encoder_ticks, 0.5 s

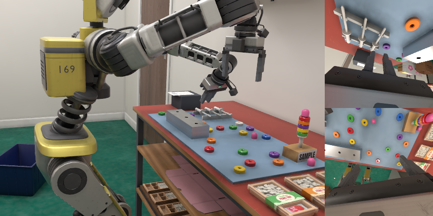R joints 125 44 -112 95 115 -91 27, 449 -215 251, 0 0 -100, 34 -94 0, 110. L joints 94 -5 -113 49 88 -104 -31, 533 98 96, -3 59 -81, -99 -12 -6, 22. Torso joints 365. Base. Camera -208 -993 386, 43 87 -25, 90 -43 4
3475,2543,773,3134,3357,1009,2357,110,3119,1992,758,2603,3045,859,1691,22,365,0,0,2048

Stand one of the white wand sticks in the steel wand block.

3475,2543,774,3134,3357,1009,2357,110,3103,1977,697,2599,3019,903,1575,22,364,0,0,2048
